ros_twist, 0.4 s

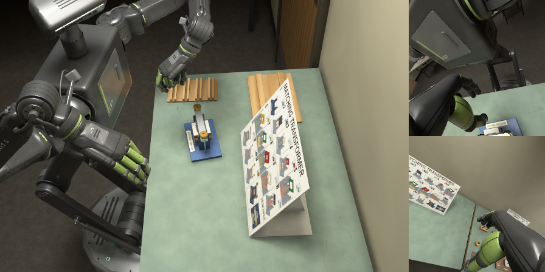R 286 -400 499, 0 0 -100, 100 0 0, 96, tips 15 -12 123, 21 106 124, 4 106 125, -13 107 122, -28 104 102. L 251 118 243, 0 -1 -100, 82 57 -1, 44, tips 15 -18 124, 24 -76 126, 6 -76 125, -10 -40 66, -21 -39 59. Base. Camera 610 -888 1234, -17 62 -77, 98 19 -6

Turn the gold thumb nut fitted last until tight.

finished: true
